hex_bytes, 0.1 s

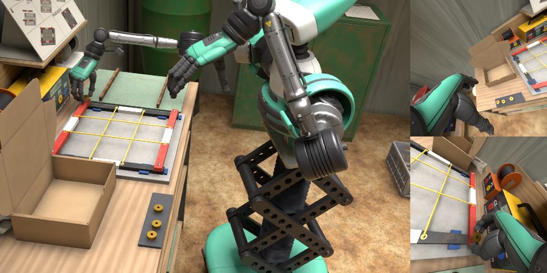R -363 778 1388, -1 100 0, -50 0 -87, 30, tips 15 24 124, 24 69 125, 6 70 125, -10 40 66, -21 39 60. L 27 433 846, 0 100 0, 98 0 18, 96, tips 15 12 123, 21 -106 124, 4 -106 125, -13 -107 122, -28 -104 102. Base. Camera 1701, 5 55 83, 100 -9 0

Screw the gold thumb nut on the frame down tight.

7F58088008017FF81CC68800800800800800800800800800800800800800800800800800800800800800000800800800800800800800800800800800800800800800800800800
